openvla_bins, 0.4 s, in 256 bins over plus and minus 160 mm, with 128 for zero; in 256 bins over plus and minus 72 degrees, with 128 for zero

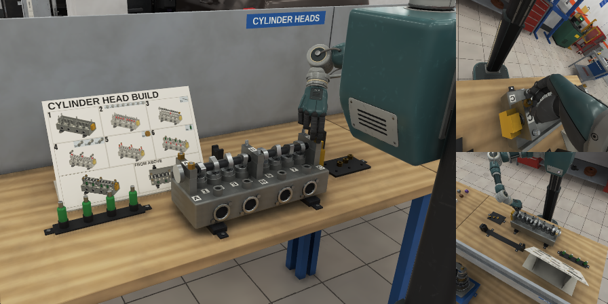R 248 -43 1235, -4 91 42, -23 40 -89, 0, tips 8 41 122, 25 62 125, 6 49 123, -10 42 56, -22 42 51. Base. Camera 640, 3 -91 -42

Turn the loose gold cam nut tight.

129 128 128 125 200 161 0 129 128 128 128 127 127 128 128 128 128 128 128 128 128 128 128 128 128
